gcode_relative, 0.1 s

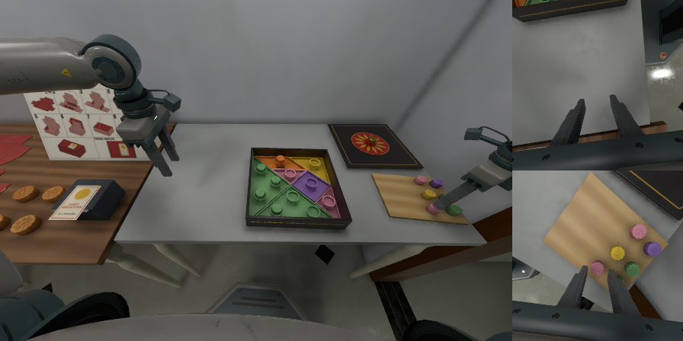R 434 -536 847, 0 0 -100, 47 -88 0, 40. L 451 274 931, 0 0 -100, -100 -3 0, 49. Base. Camera 132 5 1289, 66 5 -75, 7 -100 0

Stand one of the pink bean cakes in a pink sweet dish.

T1 G91 G1 X-0.3 Y0.4 Z-9.3
